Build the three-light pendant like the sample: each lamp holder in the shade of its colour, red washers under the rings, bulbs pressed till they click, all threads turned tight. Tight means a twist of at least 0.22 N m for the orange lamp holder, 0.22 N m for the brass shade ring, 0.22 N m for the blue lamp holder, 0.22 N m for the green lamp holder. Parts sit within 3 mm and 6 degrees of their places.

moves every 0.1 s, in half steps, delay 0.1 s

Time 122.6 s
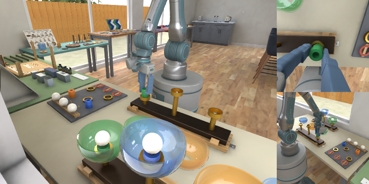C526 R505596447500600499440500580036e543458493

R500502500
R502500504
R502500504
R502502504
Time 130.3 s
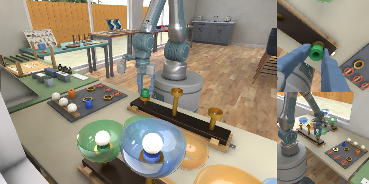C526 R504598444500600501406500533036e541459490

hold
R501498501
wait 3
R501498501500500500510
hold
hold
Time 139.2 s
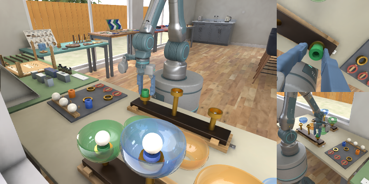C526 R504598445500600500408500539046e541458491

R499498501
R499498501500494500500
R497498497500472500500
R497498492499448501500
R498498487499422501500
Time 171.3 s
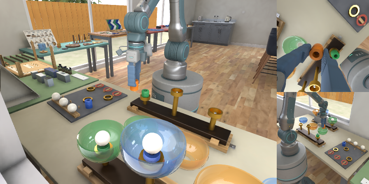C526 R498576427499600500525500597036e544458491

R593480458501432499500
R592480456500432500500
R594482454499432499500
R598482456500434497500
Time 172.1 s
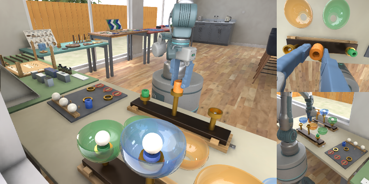C526 R539570407499600501431499572036e555457488

R597500454500446497500
R595512456500450497500
R592526456499452499500
R576540464499460499500
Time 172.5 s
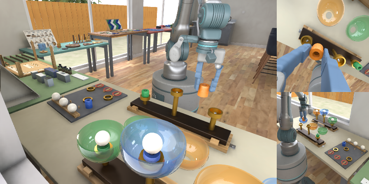C526 R560571397499600501408499538036e560460480

R545550479499472499500
R520546491497482497500
R506530497
R501516501
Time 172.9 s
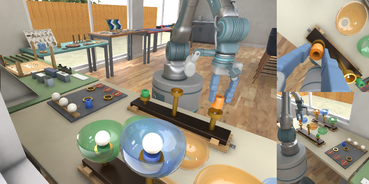C526 R571581392499600500401499515036e564463471

R501508501
R501504501
hold
R500500503
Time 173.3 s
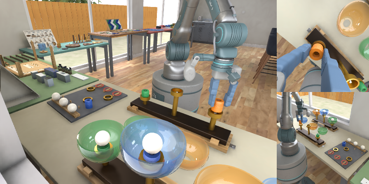C526 R571584392500600500401500515036e564464470

hold
hold
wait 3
R499496504
hold
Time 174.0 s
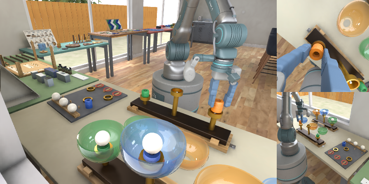C526 R571584392500600500401500515036e564464470

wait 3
R500498503
R500500503
R502502504
R502504504
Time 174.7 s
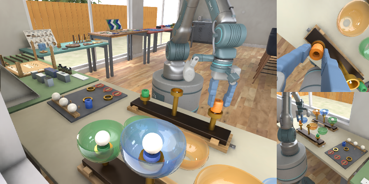C526 R571584392500600500401500515036e564464470

R500506503
R500506503
R501506501
R501506501
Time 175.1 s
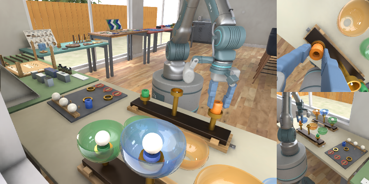C526 R571586392500600500401500515036e564465469

R501506501
R500506503
R500504506500500500500
R500498503500500500500
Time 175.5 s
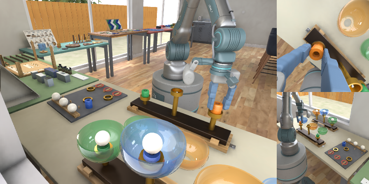C526 R571587392500600500401500515036e564465468

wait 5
R500498508500524500500
R503498511500552500500
R505498515500580500500
R509498517501598499500
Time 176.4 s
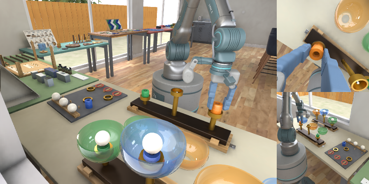C526 R571587393500600500406500534036e564465469

R512498517500606497500
R514498514500606497500
R517498511500608497500
R517498508500608497500
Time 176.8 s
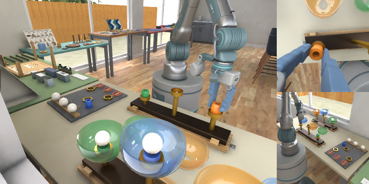C526 R573587395499600500456500590036e565464470

R518498504500608497500
R518498501499608499500
R517498497497608497500
R514498494497606497500
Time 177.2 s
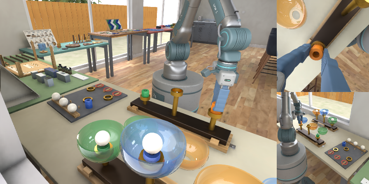C526 R577587395499600501536500593036e566464470

R514498491499606499500
R511498488499608499500
R507498487499608499500
R504498487497608500500
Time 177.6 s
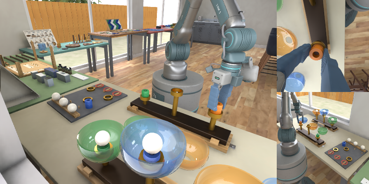C526 R580587393500600501592500538036e567465468

R500498486497608500500
R497498486497608500500
R493498487497608500500
R491498489497608500500
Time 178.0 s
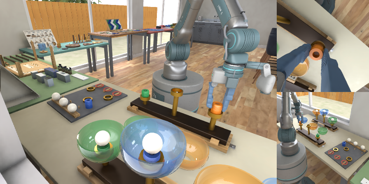C526 R580587389500600501591501459036e568467465

R489498492497608500500
R486498495497608500500
R484498499497608500500
R483498500497608500500
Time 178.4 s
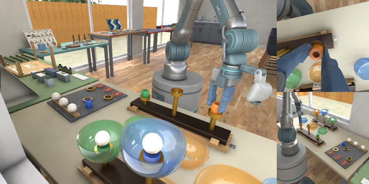C526 R577587387500600501532501405036e567467464

R485498505499608501500
R485498507499608501500
R486498512499608501500
R488498513499604501500
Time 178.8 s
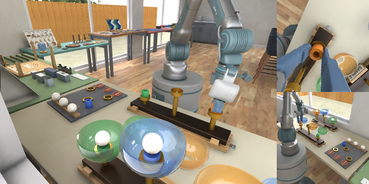C526 R573587387500600500453501412036e565467464

R492498514499588501500
R495498511499566501500
R497498509499536501500
hold
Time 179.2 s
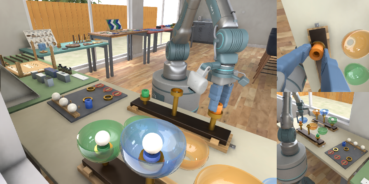C526 R571587389500600500409500459036e564466466

hold
R500498503500498500510
hold
R500498503499500501500
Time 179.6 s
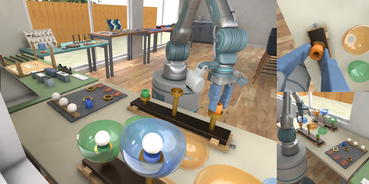C526 R571587389500600500407500464036e564466466

hold
hold
R500498503
R499498501500496500500
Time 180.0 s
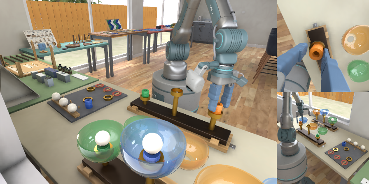C526 R571587389500600500407500464046e564466466

R499498499500476500500
R501498493500450500500
R507498490500424500500
R513498490500404500500
